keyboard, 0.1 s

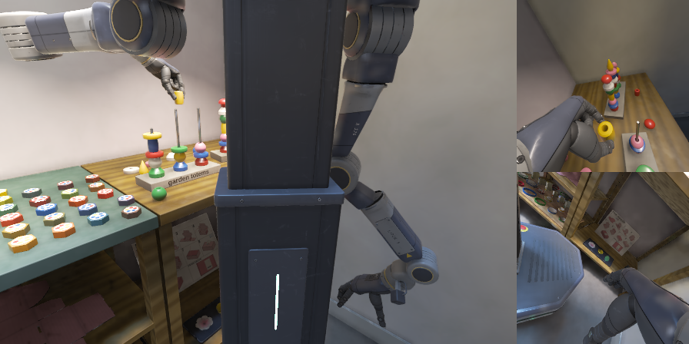R 300 626 599, 0 100 0, -80 0 60, 96, tips 15 -12 123, 21 106 124, 4 106 125, -13 107 122, -28 104 102. L -283 56 992, 34 93 -14, -38 0 -92, 16, tips 15 -23 124, 16 -64 125, 7 -45 62, -10 -42 56, -22 -42 51. Base. Camera 1172, 0 32 95, 100 -1 0

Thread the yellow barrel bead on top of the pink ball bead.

L> d19 r1 s6 e2 x15
